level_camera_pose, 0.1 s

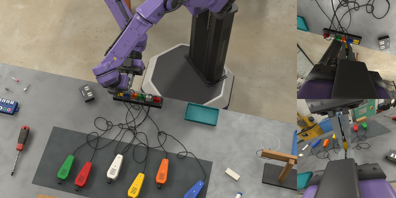R -125 1640 971, -22 20 -95, -96 15 25, 9. L -132 1616 959, 21 95 23, -96 15 25, 9. Camera 1755, -2 87 49, 100 2 0
R469910493478520405404515525009 L467904490521595523404515525009

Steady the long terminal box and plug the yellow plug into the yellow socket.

R469910493479520404404515524000 L467904490521595523404515525000
